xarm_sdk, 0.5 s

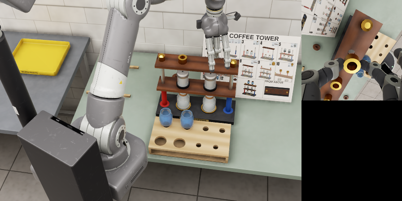R 660 -57 372, 0 0 -100, -71 -71 0, 28, tips 0 -26 175, 30 95 176, 0 25 178, -30 96 176. Base. Camera -469 -606 1451, 53 42 -74, 55 -83 -7
arm.set_servo_cartesian([660.5, -56.9, 372.4, 180.0, 0.1, -45.0])
arm.set_gripper_position(157)
arm.move_thumb(0.0, -26.4, 175.4)
arm.move_index(30.3, 94.9, 175.8)
arm.move_middle(0.0, 25.1, 177.7)
arm.move_ring(-30.3, 95.5, 176.4)
base.move(0.0, 0.0, 0.0)

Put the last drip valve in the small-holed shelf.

arm.set_servo_cartesian([659.9, -56.1, 331.2, 180.0, 0.1, -44.9])
arm.set_gripper_position(75)
arm.move_thumb(0.0, -17.1, 172.5)
arm.move_index(30.3, 95.0, 175.7)
arm.move_middle(0.0, 11.1, 173.4)
arm.move_ring(-30.3, 96.0, 176.1)
base.move(-0.2, 0.0, 0.0)
